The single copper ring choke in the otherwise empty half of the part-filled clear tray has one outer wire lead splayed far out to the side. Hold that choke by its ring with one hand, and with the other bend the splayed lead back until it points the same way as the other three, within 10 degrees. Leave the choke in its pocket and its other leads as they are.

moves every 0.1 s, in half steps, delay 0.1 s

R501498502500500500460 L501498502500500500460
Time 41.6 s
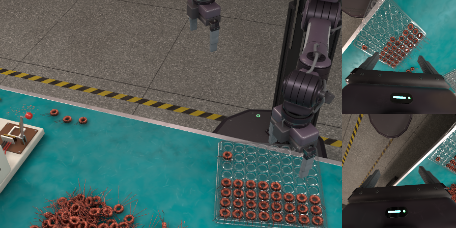C544 R517698534500600500544500410110e546669616 L563715433500600500544500410110e594670517

R502498499498492501460 L499496504496502501460
R502496492495482505460 L497494503489504501460
R503494486491470510500 L493490504481508503460
R505492481490456514460 L490486506474512506460
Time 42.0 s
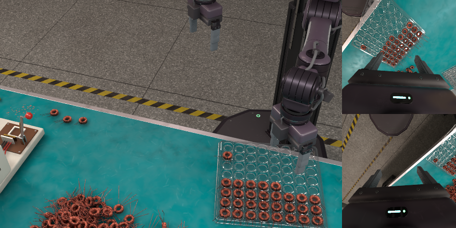C544 R518698531495600495559499419079e546669616 L562714433498599489539491408070e597671520

R506492475489446518460 L486484507469516507460
R506490468488440522460 L484482506465518508460
R506488467488436524500 L482480508463520509460
R506488467489436526500 L479478509463522509464
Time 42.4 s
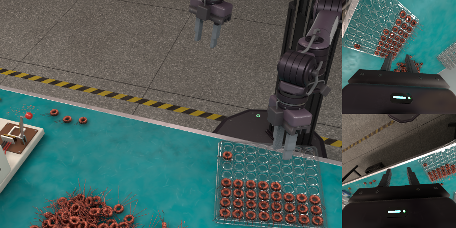C544 R519696524485597484586505450032e543670618 L558710434491594467529471409021e609671529

R506488467493436527500 L479476509465524510500
R508488467495436528500 L479476509465524510500
R508488467495438530500 L477476511464526512500
R508486467495438530500 L476474515466528512500
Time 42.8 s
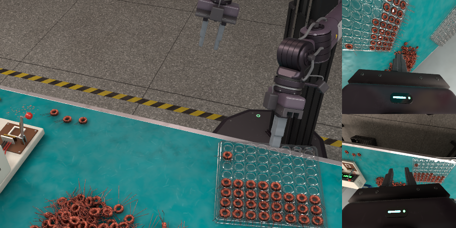C544 R521693515474591467596528501032e535668619 L553705436473579444513446417000e628667532

R508486469498438532500 L475472516467530510500
R508488469498440534500 L473472518467532510500
R508488469500442535500 L470470519467536510500
R508486467501442535500 L469468523467540508500
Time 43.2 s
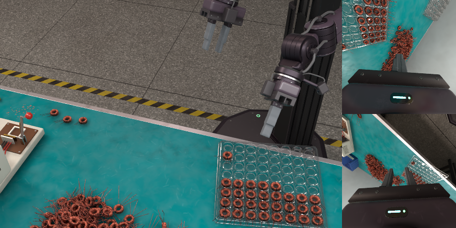C544 R522691508470584455579549538032e522664618 L547699439455563436500429430000e641661533

R508486467501442537500 L469468525470544505500
R510488468503442538500 L468468529472548503500
R510486468502444540500 L465466532475550500500
R512486468502444540500 L465466534481552495500
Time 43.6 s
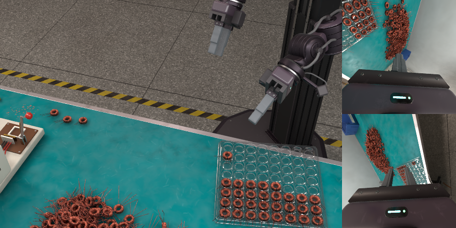C544 R524688500468575443537566566032e506652612 L539692445432549445480415451000e649654528

R510488469504444542500 L464468536484552488500
R512486468504446542500 L466468539490550483500
R512486470503448544500 L469472540496546476500
R512486470503448546500 L474474537501540471500
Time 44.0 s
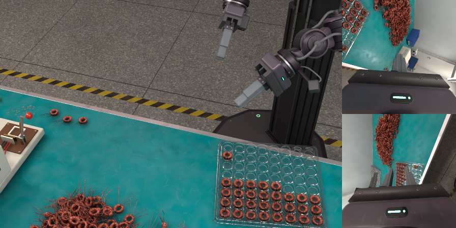C544 R527686493470567432484567573032e495635604 L531686453422555469453417470000e653647510

R512486470503448546500 L477476533503532470500
R514486470503448546500 L480478530506526468500
R514486470502450548500 L483480529508522467500
R514486470502452548500 L483480529511518466500
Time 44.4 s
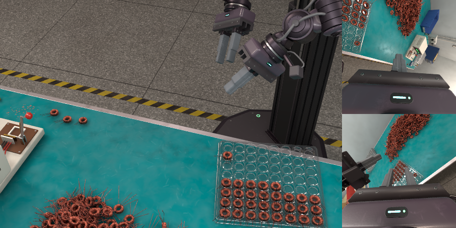C544 R530683484477558422430546554032e491617594 L526681460435576490427435480000e645639487

R513486474503456546500 L488482524512512468500
R512488478502460542500 L491484520512508470500
R511490480501464537500 L493486521509506471500e435420424
R509490482500468535500e514468477 L496486517508502475500e439440446
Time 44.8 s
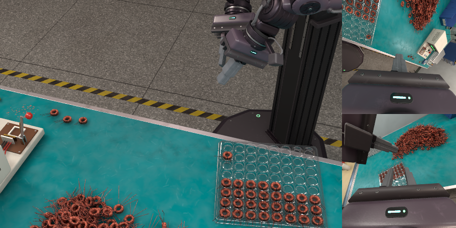C544 R532681479483553417408522533032e494603586 L523678464452587499414452481000e631624468

R508490484500472531500e509490488 L499488512510498478500e437490472
R509492488500476527500e503504495 L497488514509500482500e442514485
R509492490499482520500e502510500 L495490513505502487500e451510490
R505496495501490513500e500512502 L498492510502500492500e467506494
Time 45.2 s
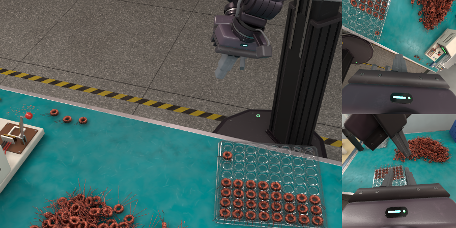C544 R533680475488550414401502515032e495603584 L523677466465593504409466478000e619622463

R502496500 L500496506501500496500e482504498
L501498504
R501498502498500500500
hold
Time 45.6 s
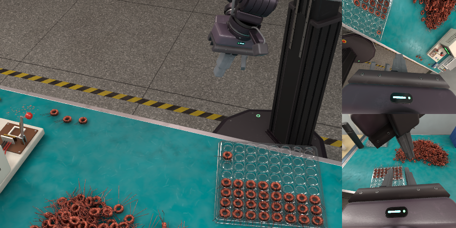C544 R533679475489550414401500513032e495603585 L522676466466594505408468478000e618622463

hold
hold
R501498504
R502496507 L503496505
L502494507
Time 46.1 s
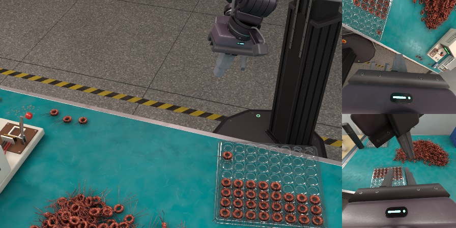C544 R533679475489550414401500513032e495603585 L522676466466594505408468478000e618622463

L503496505
hold
hold
hold
R501504502 L501504504
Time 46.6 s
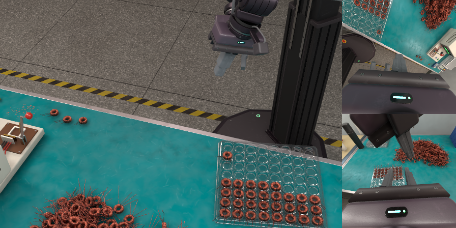C544 R533679475489550414401500513032e495603585 L523676466466594505408468478000e618622463

R501512502e500518500 L501512504e496518501
R501522504e500528500 L501522502e496530499
R501530504e500534500 L501530502e496536499
R501536502e502540499 L501536502e498540501
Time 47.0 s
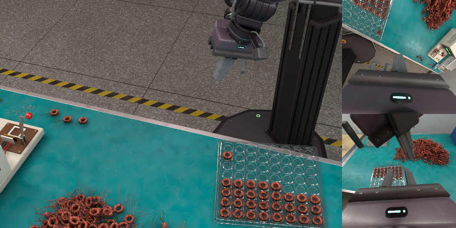C544 R533684475489550414401500513032e495608585 L523681466466594504408468478000e618627463

R501544502e503544497 L501544502e500542502
R501544502e503544497 L501544502e500542502
R501540504e502540499 L501538502e498540500
R501536504e500538498 L501536504e498540500
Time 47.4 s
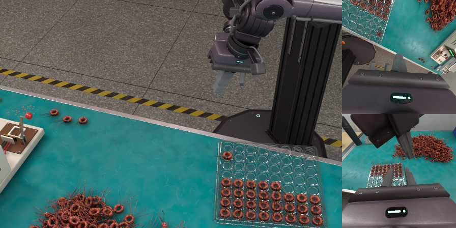C544 R534695475489550414401500513032e495617584 L522692466466594505408468478000e618636463

R501536504e500540500 L501536504e498542500
R501538502e500542498 L501538502e498544501
R500536502e500540498 L501536502e498542501
R501534502e500538500 L501534502e498540500
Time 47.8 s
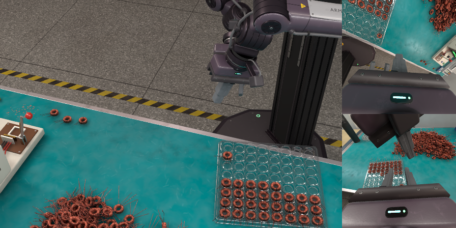C544 R534703475489550414401500513032e495626584 L522700466466594505408468478000e618645463

R501536502e500540500 L501536502e498542500
R501538502e500542500 L503536503e498544500
R501542502e500544498 L501542502e498546501
R501540504e500542498 L501540502e498544501
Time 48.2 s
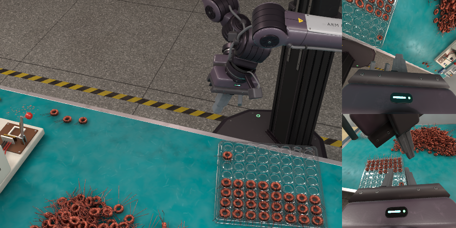C544 R534712475489550414401500513032e495635584 L523709466466594504408468478000e618654463

R501536504e500540500 L501536502e498540500
R500536502e500540500 L501536502e498542500
R500538502e500542498 L501538504e496544501
R501538502e500542498 L501538504e498542501
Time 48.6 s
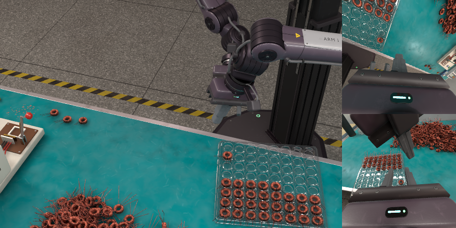C544 R533721475489550414401500513032e495644584 L523718466466594505408468478000e618663463

R501536502e500540498 L501536502e498540500
R501536502e500540498 L501536502e498542500
R501540502e500542500 L501538502e498544501
R501534502e500540500 L501534502e498540501
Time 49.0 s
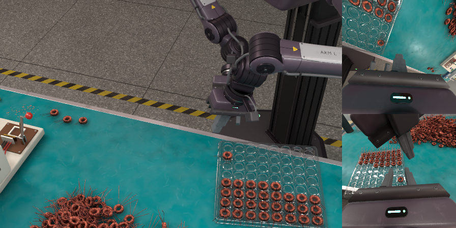C544 R534730475489550414401500513032e495653584 L523727466466594505408468478000e618672463

R501532504e500536500 L501532502e498538500
R501532504e500536500 L501532502e496540499
R500530502e500538500 L501530502e496540499
R500522502e498532501 L501522502e496534499
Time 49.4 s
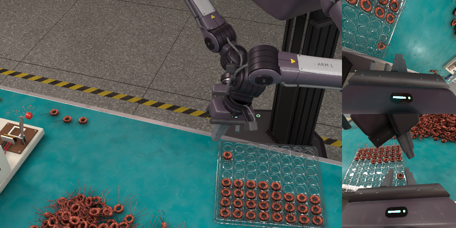C544 R533737475489550414401500513032e495661585 L523734466466594505408468478000e618680463

R501512502e500518500 L501512502e496522499
Re503506497
hold
hold
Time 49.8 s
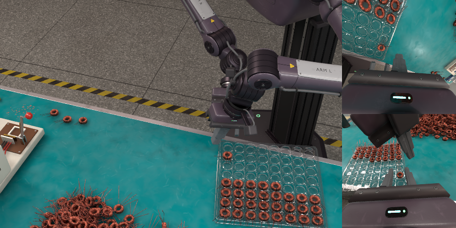C544 R534739475489550414401500513032e495663585 L523736466466594504408468478000e618682463

hold
hold
R499508496e501526502 L499506506
R499520487e505542503 L498516508e500498498
R498530485e511548499 L498524510e503490497
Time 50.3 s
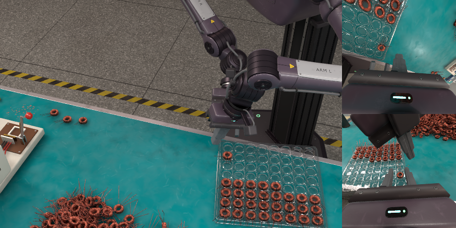C544 R533740474489550414401500513032e495668585 L522737467466594505408468478000e618682463

R498534483e515550498 L498526510e503490497
R500534485e515552500 L500526510e502496499
R499528489e514546501 L500522506e500498500
R499518496500500500500e510528500 L500514506
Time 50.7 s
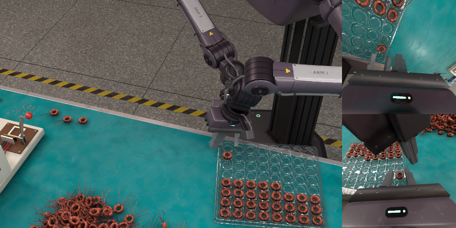C544 R533749470489550414401500513032e498678586 L522744469466594505408468478000e618680462

R500510500 L499508504
R501506502
L501500502
hold
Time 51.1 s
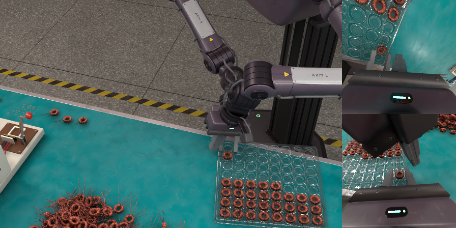C544 R533751469489550414401500513032e499679585 L522745469466594505408468478000e618681462

hold
hold
R500502502500502500500
R500506502
R500504502500502502500
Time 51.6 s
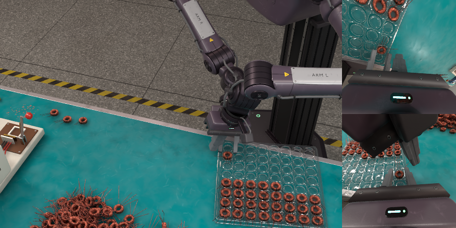C544 R533751469488550414401500514032e499680585 L522745469466594505408468478000e618681462

R500500502
R501500502
hold
R500502502500500500497
hold
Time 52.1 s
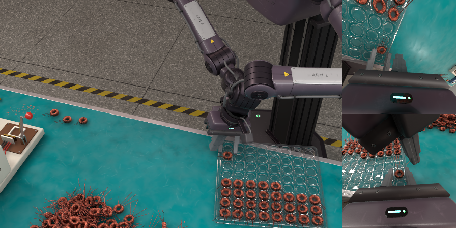C544 R533752469487550414401500515032e500680585 L522745469466594504408468478000e618681462

hold
R501502504502500500497
hold
R501502504500500500497
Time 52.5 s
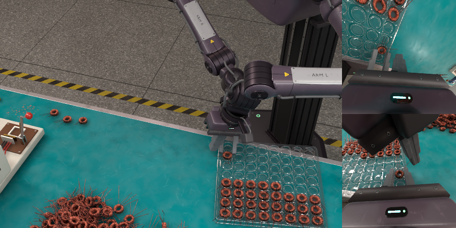C544 R533752469487550414401500515027e500680585 L522745469466594505408468478000e618681462

hold
hold
hold
R500504502502500500497
hold
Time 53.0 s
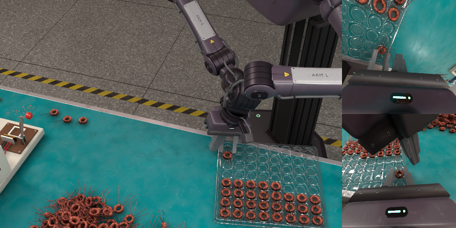C544 R533752469487550414401500515026e500680585 L522745469466594504408468478000e618681462

hold
hold
L496512501
L493524502
L495524503
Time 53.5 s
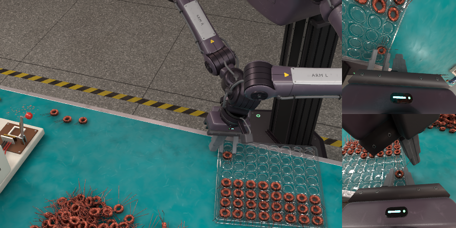C544 R533752469487550414401500515026e500680585 L521748469466594505408468478000e617682463

L498516501
L500506498
L503500495
L506498491
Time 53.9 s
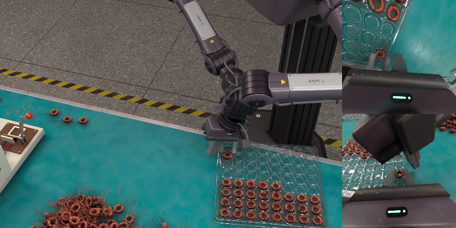C544 R533752469487550414401500515026e500680585 L520750468466594505408468478000e617683463

L506498491
L506498493
L506498493
L508498494
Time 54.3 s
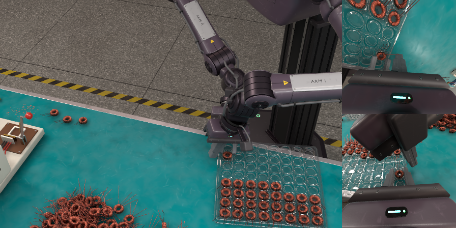C544 R533752469487550414401500515026e500680585 L521750466466594505408468478000e618682463

L508498494
L510498494
L510498494
L511498497
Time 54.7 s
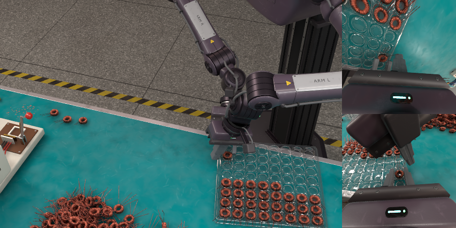C544 R533752469487550414401500515026e500680585 L523750465466594505408468478000e620680462

L511498499
L511498499
L511500499
L508500500
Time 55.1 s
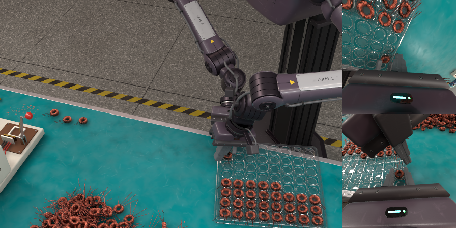C544 R533752469487550414401500515026e500680585 L526750464466594504408468478000e622677462

L506498501
hold
hold
hold
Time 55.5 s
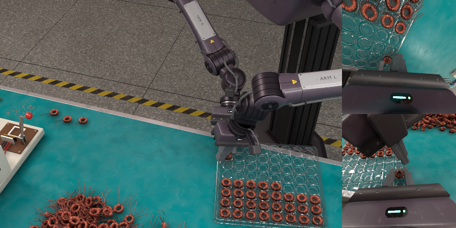C544 R533752469487550414401500515026e500680585 L526750464466594504408468478000e623676462

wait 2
L497498503
R501504504502500500512 L493494504
L497486503
L502476500
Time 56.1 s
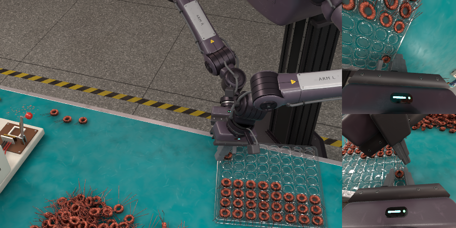C544 R533752469487550414401500515026e500680585 L525749464466594505408468478000e622677462

L508464502
L508456502
R501504502 L504450501
R500502502 L504448501
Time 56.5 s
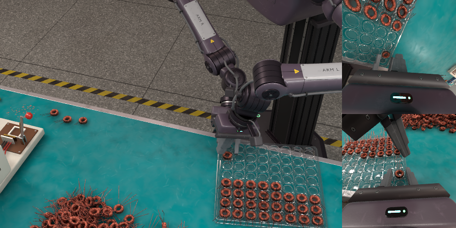C544 R533752469487550414401499515038e500680585 L526740464466594504408468478000e623673461

R500492506 L502446500e497482495
R501478513 L500446502e500478494
R503458521 L501450504e497480495
R504444532 L503454503500500500500e495486497
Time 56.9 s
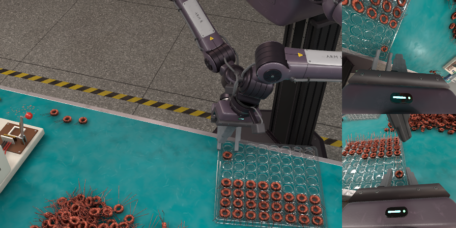C544 R533746473487550415401500515038e497678587 L526727464466594504408468478000e623668460

R508434541 L501460502e495486497
R510432550 L501468502e495490497
R508436549 L501474502e497492497
R505448545 L501480502e492500498
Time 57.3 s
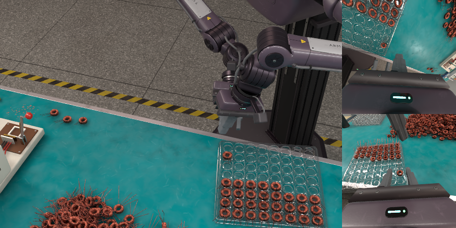C544 R534732483487550415401500515038e489672595 L527721464466594504408468478000e623664460

R504462534 L500486502e492500498
R505476522 L501494502e496498499
R503490511 L501496502e498500500
R501496504
